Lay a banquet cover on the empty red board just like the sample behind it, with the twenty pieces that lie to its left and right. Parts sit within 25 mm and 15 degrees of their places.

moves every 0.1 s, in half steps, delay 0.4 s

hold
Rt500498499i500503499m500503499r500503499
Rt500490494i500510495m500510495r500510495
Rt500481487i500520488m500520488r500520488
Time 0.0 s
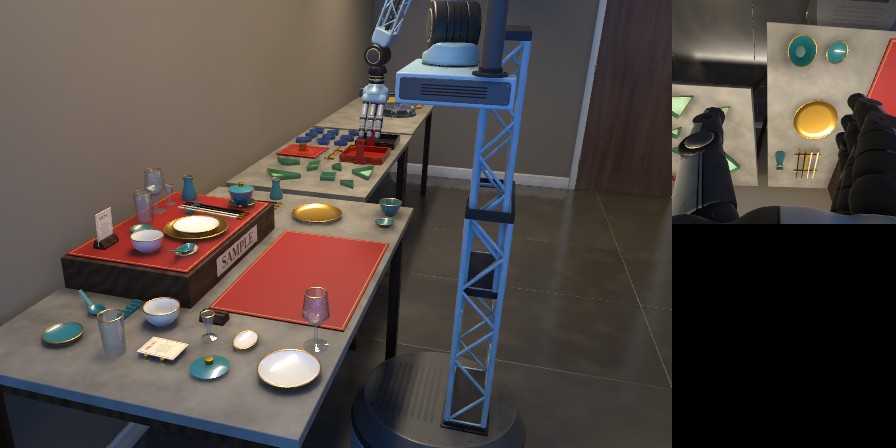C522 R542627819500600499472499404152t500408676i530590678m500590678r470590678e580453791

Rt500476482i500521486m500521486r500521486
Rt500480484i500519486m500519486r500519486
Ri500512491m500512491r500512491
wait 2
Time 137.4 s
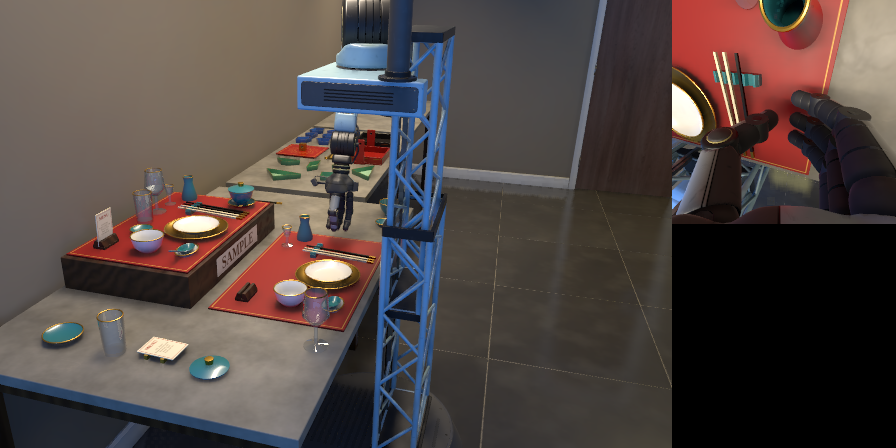C522 R502690734493597477528524593014t500480676i530518678m500518678r470517678e516510778

R433498615514498497500
R426498612513498495500
R423498607515498494500
R418498604516498496500
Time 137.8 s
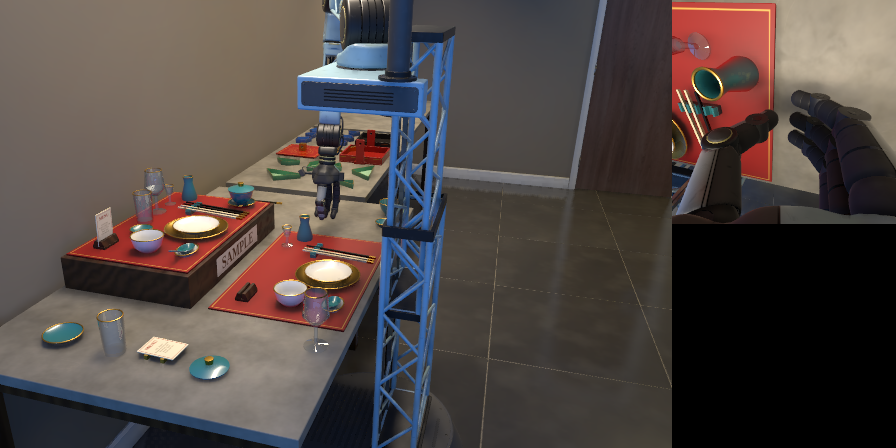C522 R492690755495599484528517594014t500480676i530518678m500518678r470517678e503506777

R417500600514500497500
R413500601514500497500
R406500597516498496500
R405498591516498496500
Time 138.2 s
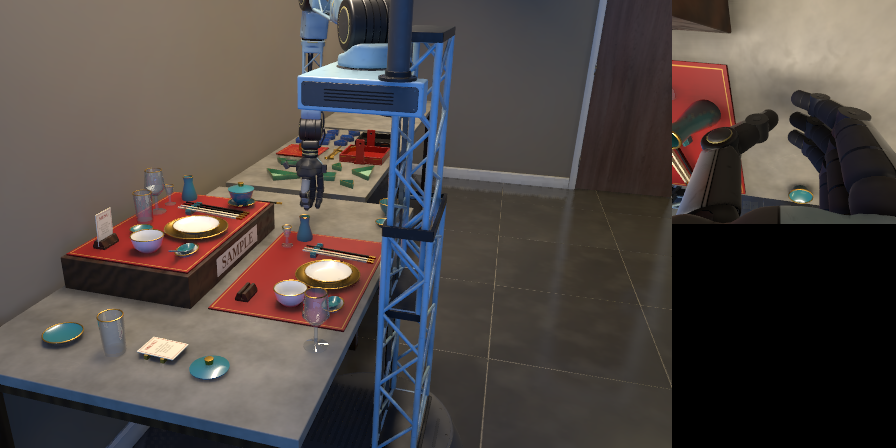C522 R475689782498600494527506596014t500480676i530518678m500518678r470517678e479505771

R402498588514498497500
R401498586514498497500
R401500577514498497500
R408500570514500497500
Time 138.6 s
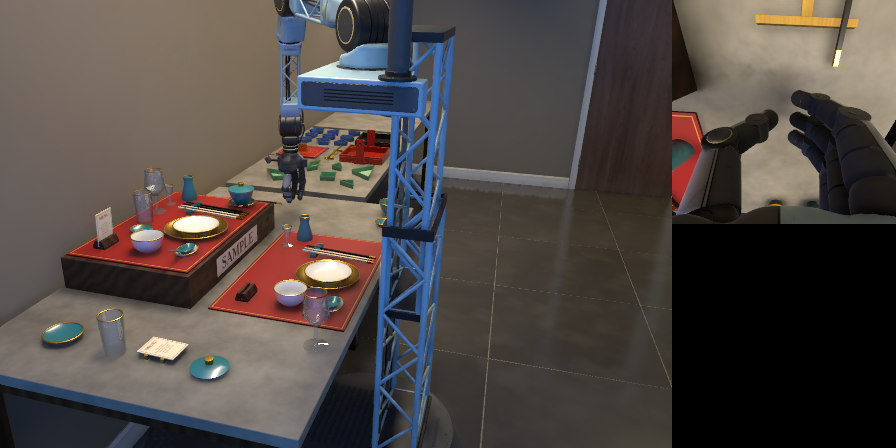C522 R459689800500600502527498596014t500480676i530518678m500518678r470517678e465509765

R428500552510500498500
R455500534508500498500
R479500515
hold
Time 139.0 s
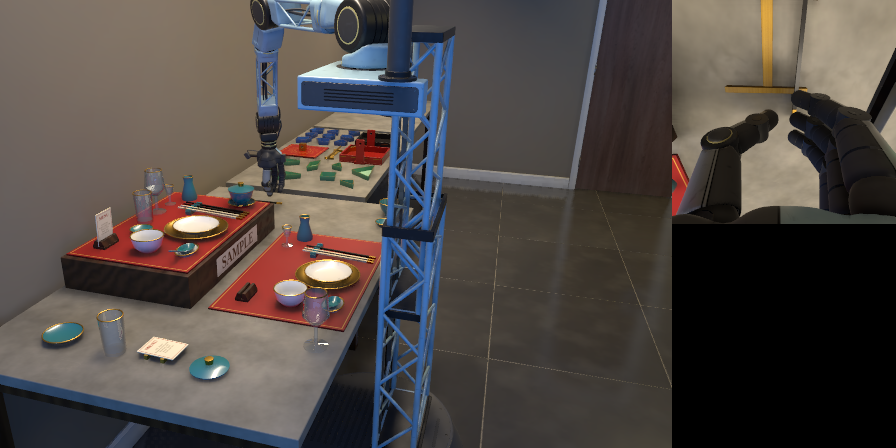C522 R436689820503599511525489596014t500480676i530518678m500518678r470517678e446522754

R502500500
hold
hold
hold
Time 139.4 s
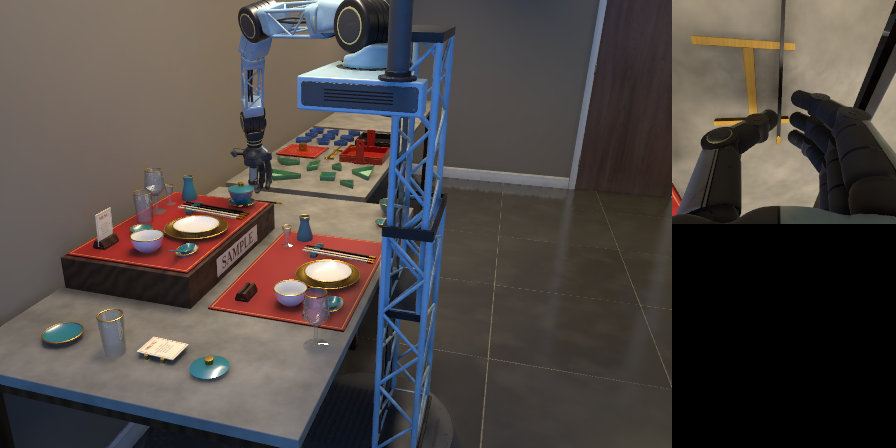C522 R427689826504599515525485596014t500480676i530518678m500518678r470517678e442526751

R492520500
R482542502
R482556502
R486552503
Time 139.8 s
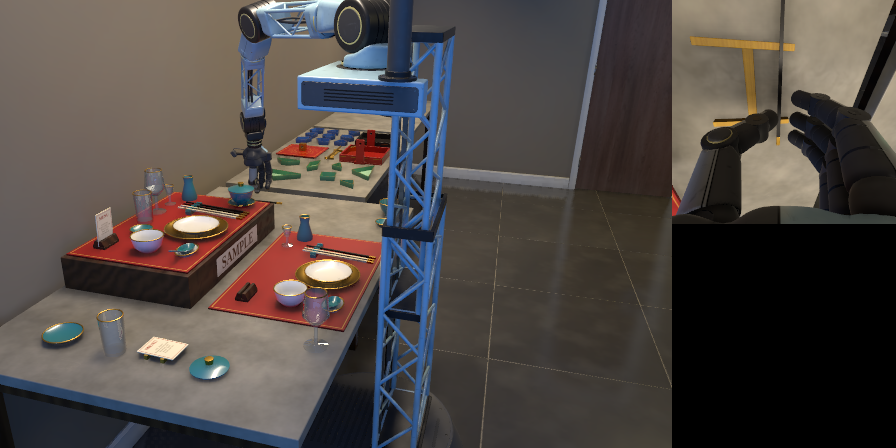C522 R427689826504599515525484595014t500480676i530518678m500518678r470517678e442526751

R494540499
R498526499
R498512500
hold
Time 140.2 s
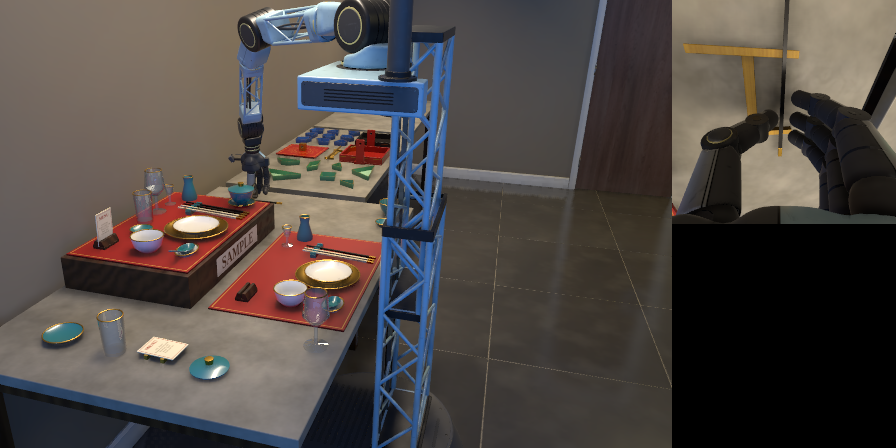C522 R424698827504599515525484595014t500480676i530518678m500518678r470517678e442538750

hold
hold
R500504500
R500506500
